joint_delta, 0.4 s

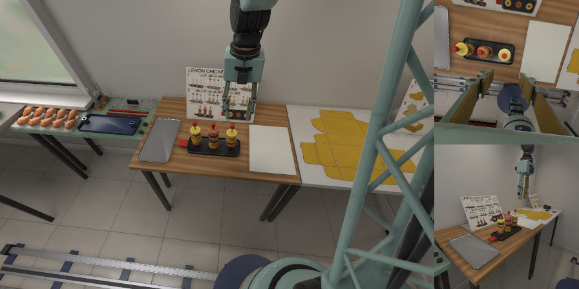R joints -18 22 119 0 39 18, 615 194 302, 0 0 -100, 0 -100 0, 70. Torso joints 163. Camera 55 218 786, 62 7 -78, 11 -99 0

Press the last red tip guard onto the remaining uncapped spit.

done
